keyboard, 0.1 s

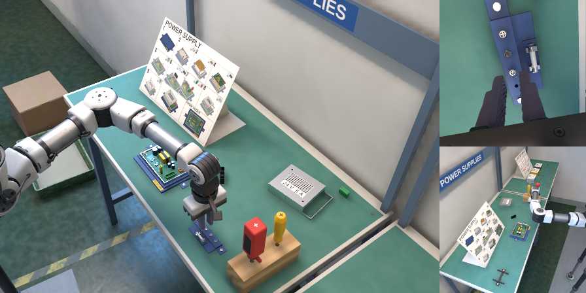R -37 1050 770, 0 100 0, -81 0 -58, 17. Base. Camera 1094, 0 70 72, 100 0 0

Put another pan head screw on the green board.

> f5
